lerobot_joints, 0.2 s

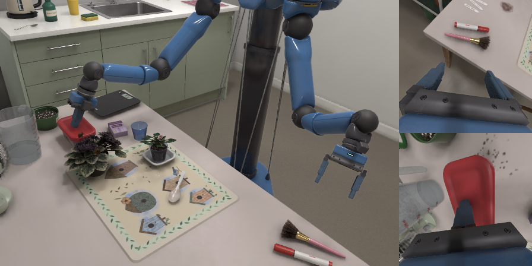R joints 12 43 65 -1 -81 -87, 750 -368 81, 44 -12 -89, -86 24 -46, 0. L joints 51 25 98 30 -97 148, 515 576 109, 63 -3 -78, 9 -99 11, 94. Torso joints 587. Camera 1389 632 760, -71 -46 -54, -57 82 5
{"right_j1.pos": 12.4, "right_j2.pos": 43.3, "right_j3.pos": 64.6, "right_j4.pos": -1.5, "right_j5.pos": -80.8, "right_j6.pos": -87.1, "right_grip.pos": 0, "left_j1.pos": 50.7, "left_j2.pos": 25.1, "left_j3.pos": 98.2, "left_j4.pos": 30.3, "left_j5.pos": -96.9, "left_j6.pos": 147.8, "left_grip.pos": 100, "t1.pos": 586.7}

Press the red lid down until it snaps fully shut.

{"right_j1.pos": 12.5, "right_j2.pos": 43.8, "right_j3.pos": 60.4, "right_j4.pos": -1.3, "right_j5.pos": -78.8, "right_j6.pos": -87.1, "right_grip.pos": 4, "left_j1.pos": 50.1, "left_j2.pos": 25.4, "left_j3.pos": 98.1, "left_j4.pos": 29.8, "left_j5.pos": -96.9, "left_j6.pos": 148.2, "left_grip.pos": 100, "t1.pos": 585.6}
